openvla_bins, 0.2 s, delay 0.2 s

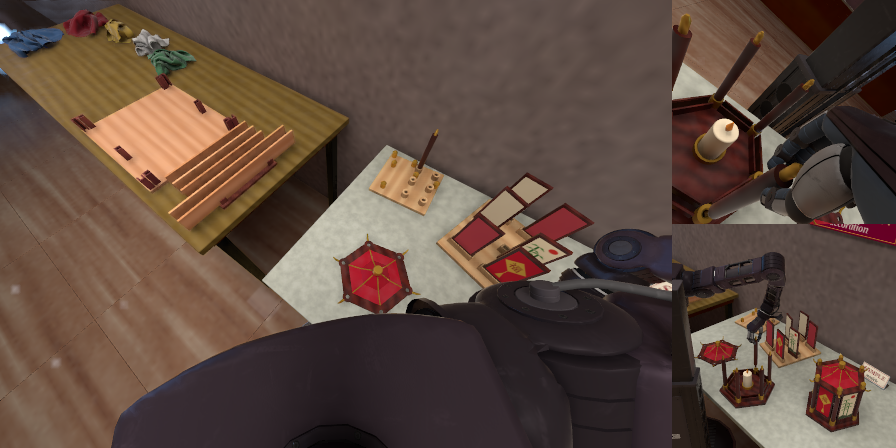R 364 197 433, 0 47 88, -69 64 -34, 13, tips 12 26 104, 20 51 106, 5 50 105, -8 36 47, -18 35 43. Base. Camera 694, 0 -47 -88

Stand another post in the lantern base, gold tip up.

127 126 129 128 128 128 0 128 128 128 128 128 128 128 128 128 128 128 128 128 128 128 128 128 128
